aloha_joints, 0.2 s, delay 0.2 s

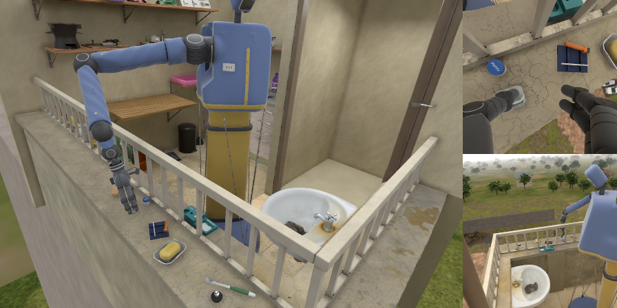R joints 61 77 -94 101 -44 1 99, 617 -532 896, 17 30 -94, 96 15 23, 77, tips 0 -50 176, 15 49 178, -15 49 178. Torso joints 934. Base. Camera 1724 -235 1693, -89 12 -43, 11 99 5
[1.073, 1.338, -1.647, 1.762, -0.759, 0.010, 1.726, 0.51, 0.000, -0.050, 0.176, 0.015, 0.049, 0.178, -0.015, 0.049, 0.178, 0.934, 0.000, 0.000, 0.000]

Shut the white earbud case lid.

[1.061, 1.325, -1.646, 1.706, -0.750, 0.037, 1.693, 0.51, 0.000, -0.050, 0.176, 0.015, 0.049, 0.178, -0.015, 0.049, 0.178, 0.934, 0.000, 0.000, 0.000]
